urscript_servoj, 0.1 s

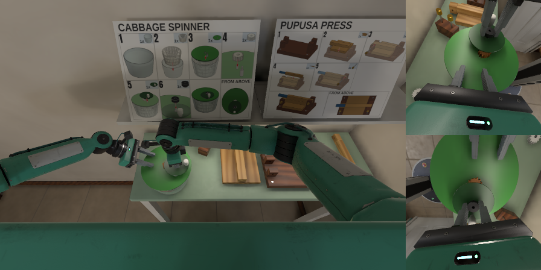R joints 57 4 -88 87 56 -87 -19, 469 111 1030, 1 1 -100, 98 22 1, 26. L joints 43 58 -78 95 117 -42 -84, 493 223 1004, 2 -75 -66, -100 -2 0, 40. Torso joints 921. Base. Head 0 54. Camera 126 1 1702, 58 0 -81, 0 -100 0
servoj([0.9914, 0.0689, -1.5386, 1.5259, 0.9813, -1.5231, -0.3307]) # right
rq_move(195) # right
servoj([0.7450, 1.0114, -1.3688, 1.6521, 2.0482, -0.7333, -1.4659]) # left
rq_move(162) # left
set_torso([0.921])
set_base([0.000, 0.000, 0.0000])
set_head([-0.0020, 0.9501])

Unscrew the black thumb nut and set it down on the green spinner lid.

servoj([1.0249, 0.0664, -1.5863, 1.5216, 1.0094, -1.4902, -0.5957]) # right
rq_move(254) # right
servoj([0.7462, 1.0064, -1.3767, 1.6464, 2.0362, -0.7312, -1.4580]) # left
set_torso([0.920])
set_base([0.000, 0.000, 0.0002])
